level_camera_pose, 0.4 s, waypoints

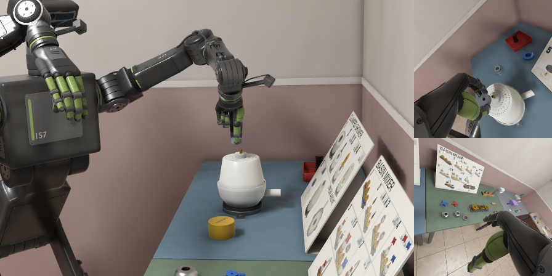R -297 211 1264, 0 100 0, 63 0 -78, 96, tips 15 -12 123, 21 106 124, 4 106 125, -13 107 122, -28 104 102. L 69 372 1669, 0 100 0, -2 0 -100, 22, tips 15 -30 124, 23 -66 125, 6 -67 125, -10 -43 56, -22 -42 51. Base. Camera 586, -1 22 98, 100 4 0
R426553566500600500563500422096t500500500i500500500m500500500r500500500l500500500 L517593667500600500498500400022t500500500i500500500m500500500r500500500l500500500 B500500500

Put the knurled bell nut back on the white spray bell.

L521596670500600501512501401007t501486496i499508498m501508498
